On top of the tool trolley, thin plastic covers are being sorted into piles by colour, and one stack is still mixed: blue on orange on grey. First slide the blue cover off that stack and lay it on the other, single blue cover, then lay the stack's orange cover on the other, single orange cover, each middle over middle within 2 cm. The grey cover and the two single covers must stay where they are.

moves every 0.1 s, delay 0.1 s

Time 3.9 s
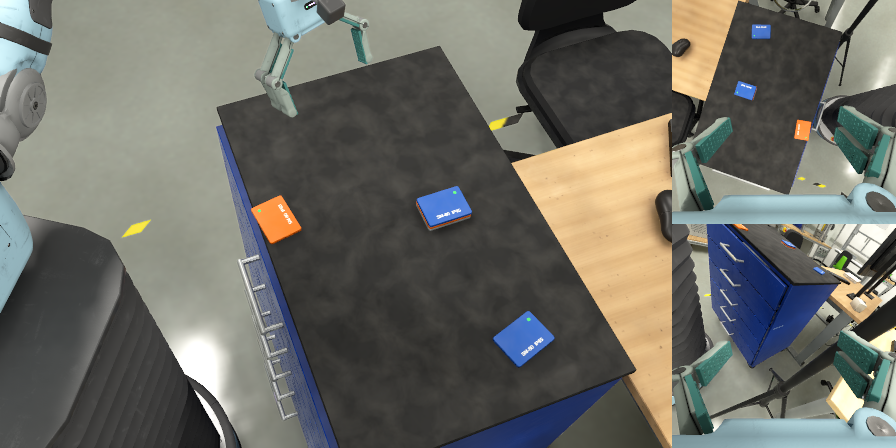C560 R464750231550541576585460465120e398704228 L499674405526592471422502438120e427614440

hold
L501501498499500499500
L506505492494502497500
L513510482487505493500
L521513473480505487500
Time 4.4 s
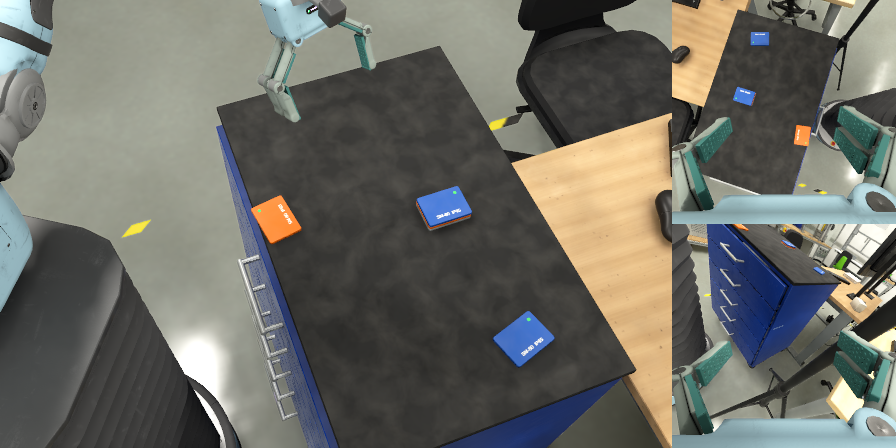C560 R464750231550541576585460465120e398704228 L501676402528589465421501439120e428615441

L529514468474503481500
L534512472470498476500
L538511484470490474500
L538513501473481475500e493568516
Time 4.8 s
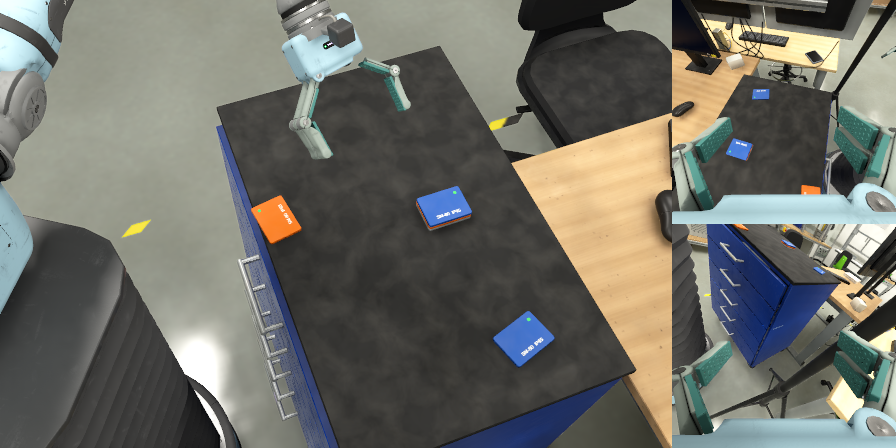C560 R464750231550541576585461465120e398704228 L513682390549558435420501440120e430632448

L534520521478472478500e489572512
L525530536484467484500e483568506
L514539544490465491500e481559500
L503545544495468498500e480550497
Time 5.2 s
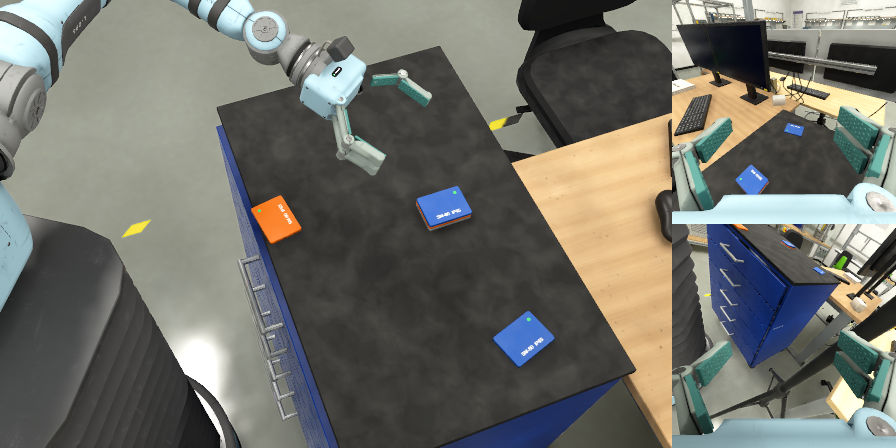C560 R464750231550541576585460465120e398704228 L525690397581524447446499416120e426661453

L495542539499473503500
L492531527500482504500
L494517514501490503500
hold
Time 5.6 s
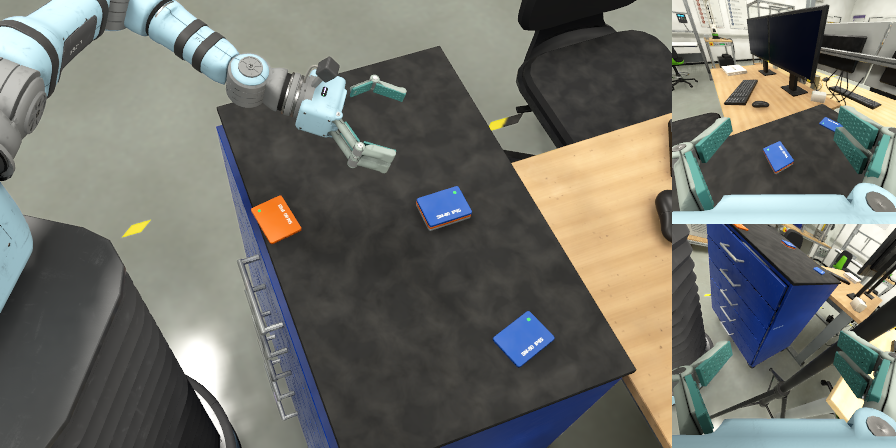C560 R464750231550541576585460465120e398704228 L525707413596522481482495402120e419677451

L499501501
hold
hold
L502500500499498502500
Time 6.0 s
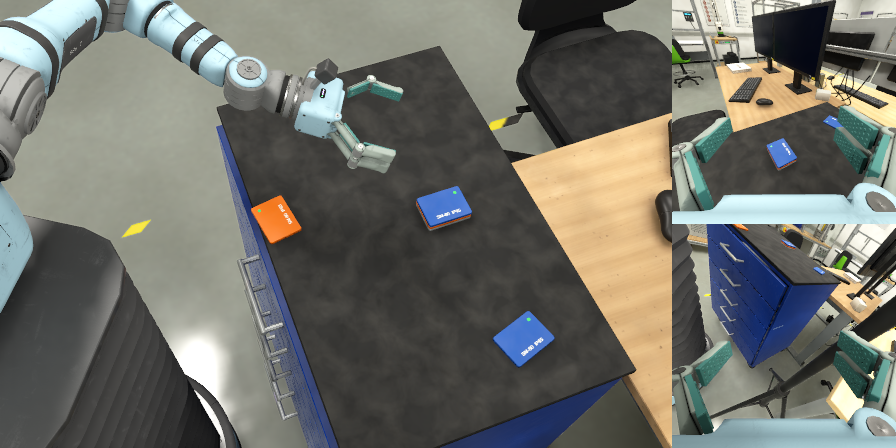C560 R464750231550541576585461465120e398704228 L525708414596523483484496401120e419678451

L505500500499496504500
L510499499498494507500
L514500498497491511500
L517501495496490513500
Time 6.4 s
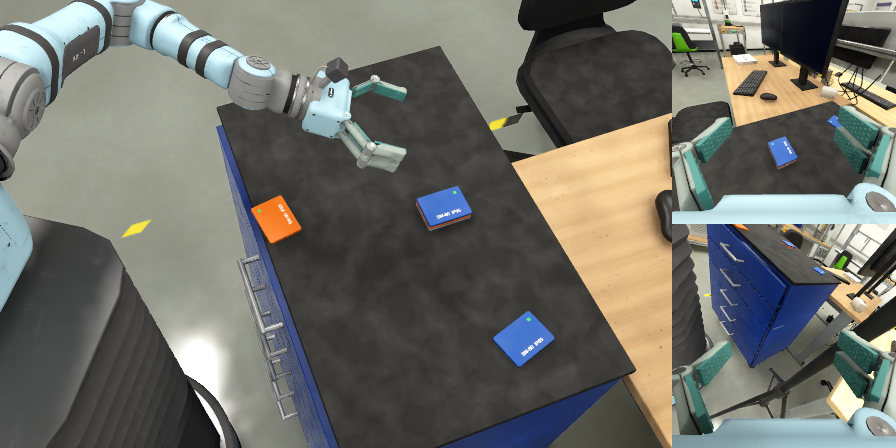C560 R464750231550541576585460465120e398704228 L527707414595529488490493401120e420683449

L518501493496490515460
L518501494496490515460
L518501495496490515460
L518500496496489515466
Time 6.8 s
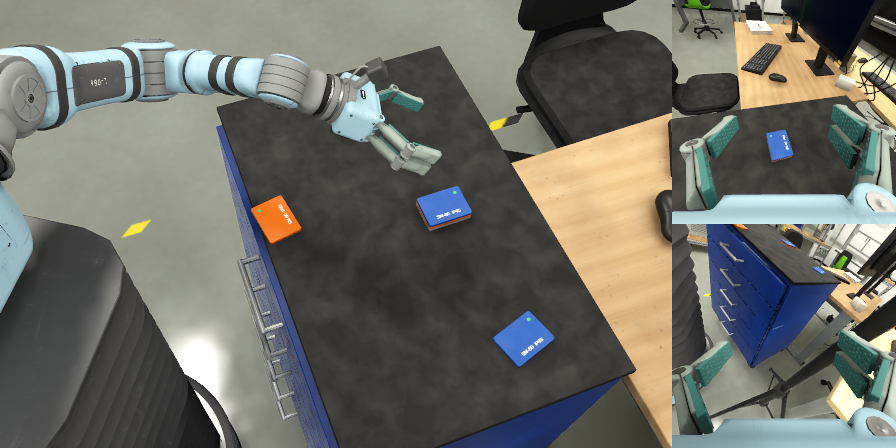C560 R464750231550541576585460465120e397704228 L536708412586551501509487401101e432699435

L517500497496488515500
L515500497497489514500
L512501498498490512500
L508500500498492508500
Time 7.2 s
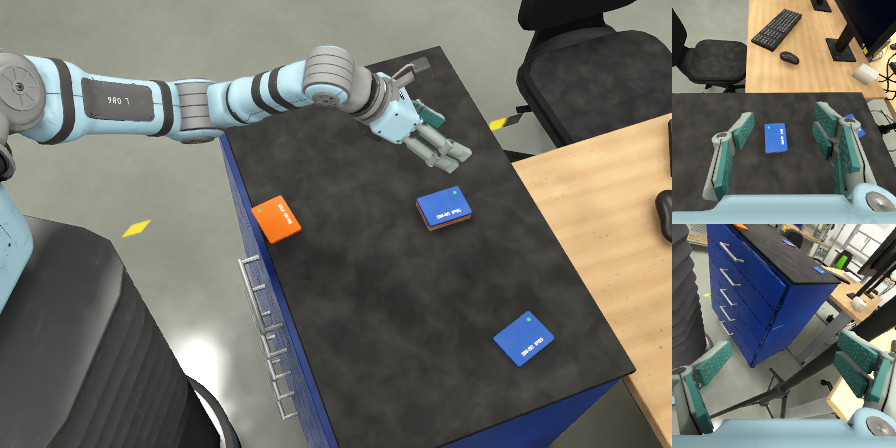C560 R464750231550541576585461465120e397704228 L543708410572569510526486405075e450701417

L504500501499494505500
L501500502
hold
hold
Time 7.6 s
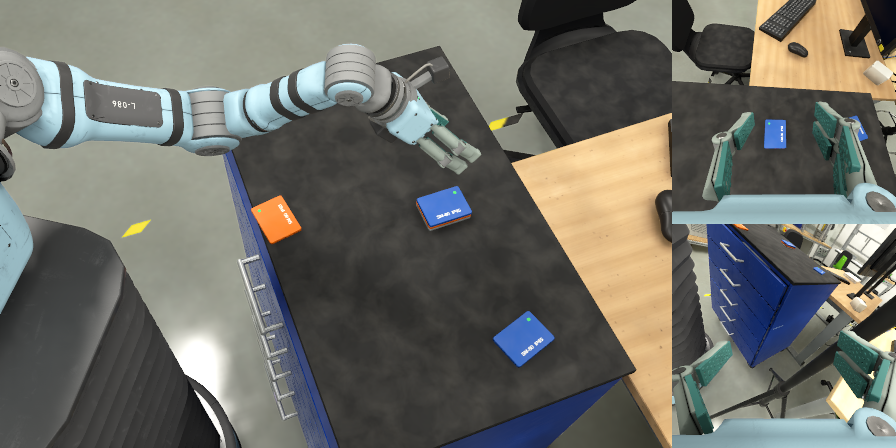C560 R464750231550541576585461465120e398704228 L545709409566574513533486407075e456699410

hold
hold
R500503500e500504500 L500503500e501503500
R500510500e500510500 L500510500e501509500
R500517500e499517500 L500517500e501517500
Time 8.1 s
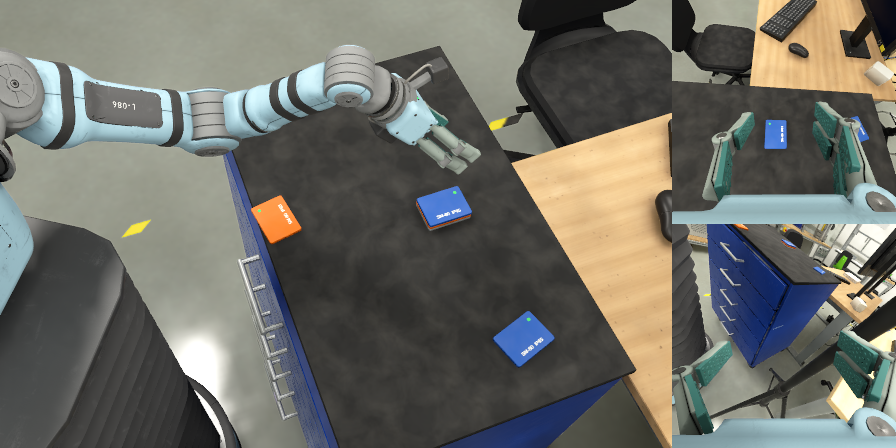C560 R464751231550541576585460465120e398704228 L545710410567573513534486407075e456699410

R500522500e501521500 L500522500e500521500
R500527500e505521501 L500527500e499524500
R500524499e504521500 L500524500e499522500
R500521499e501520500 L500521500e500521500
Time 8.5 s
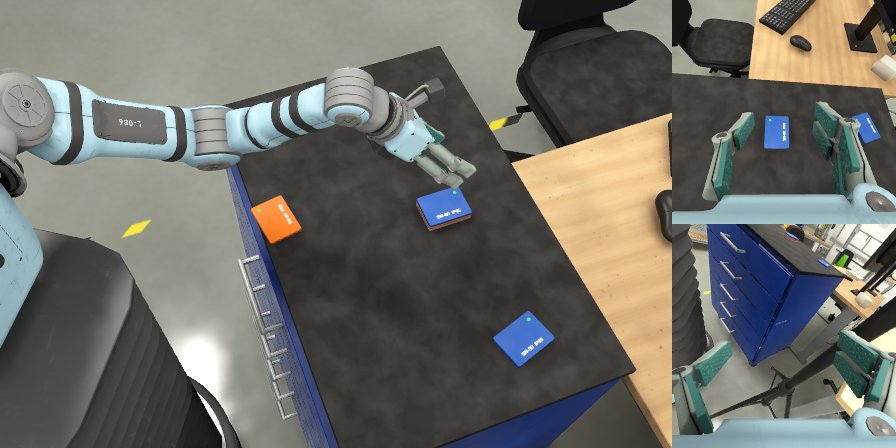C560 R464760232550541576585461465120e399712229 L545719410567573513534486407075e456708410

R500520500e500520500 L500520500e500520500
R500520500e500521500 L499521500e500520500
R500519500e499521500 L500519500e501520500
R500520500e499521500 L500519500e501520500
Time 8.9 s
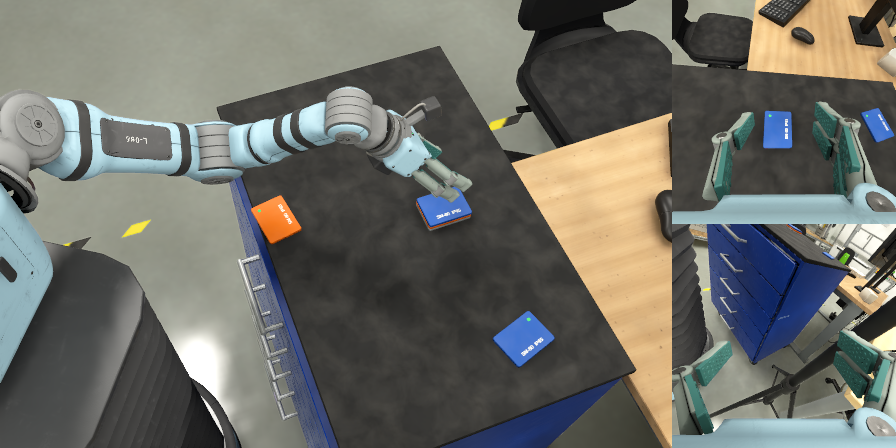C560 R464769231550541576585460465120e399721229 L545728410567573513534486407075e456717410

R500520500e499520500 L500519500e501519500
R500519500e500520500 L500519500e500519500
R500519500e499520500 L500519500e500519500
R500518500e499520500 L499518500e501519500
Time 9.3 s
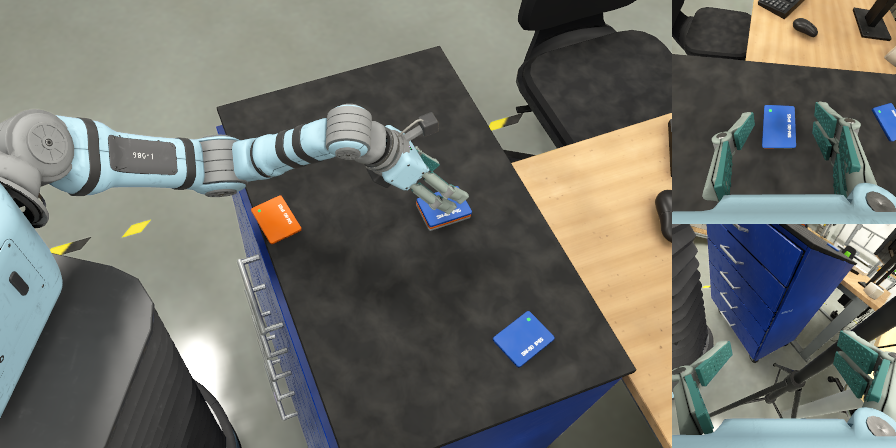C560 R464779231550541576585461465120e399730229 L545738410567573513534486407075e456726410

R500516500e496521499 L499516500e502518500
R500510500e494517498 L500510500e503513500
hold
hold
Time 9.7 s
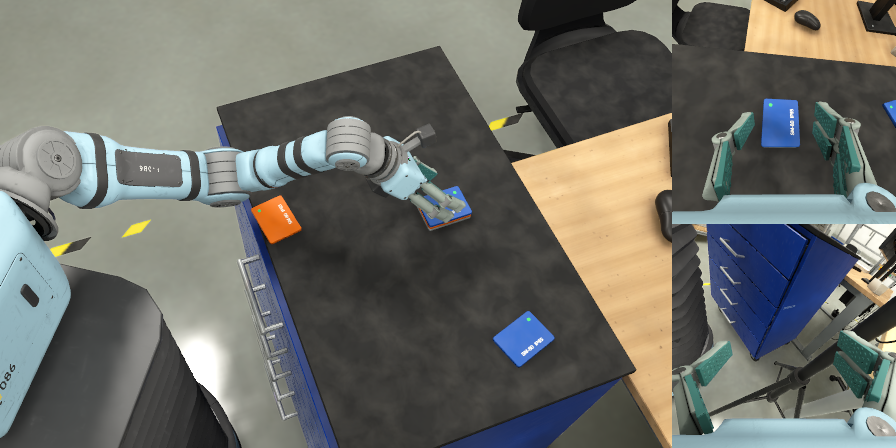C560 R465785231550541576585461466120e398739228 L545744409567573513534486407075e456734410

hold
hold
hold
L500505500
L500510500
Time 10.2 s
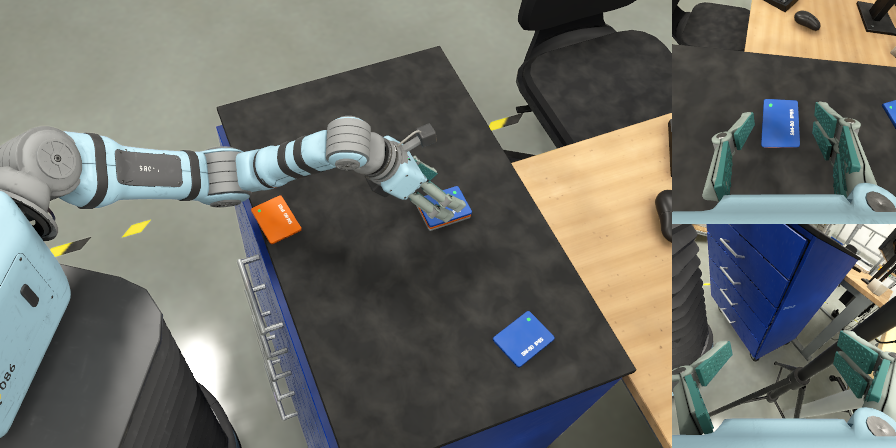C560 R464785231550541576585461465120e397739228 L545743410567573513534486407075e456734410

L500515501
L500517501
L500513500
L499508500
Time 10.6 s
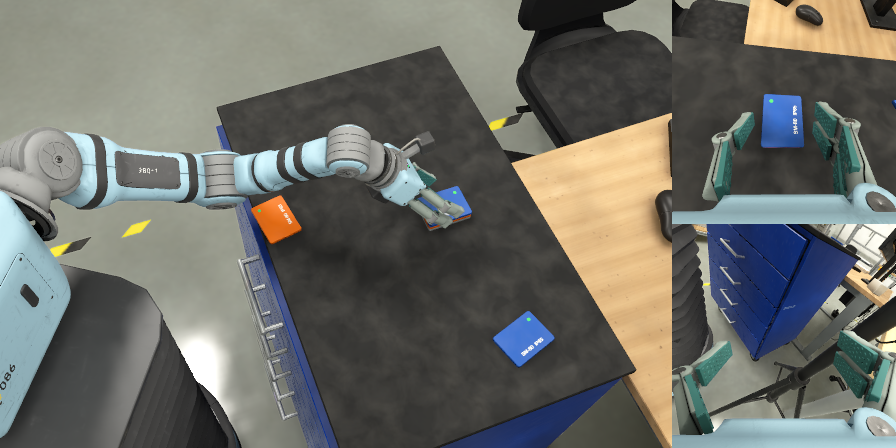C560 R464785231550541576585461465120e398739228 L545749410567573513534486407075e455736410

hold
hold
L500500500500500500493
hold
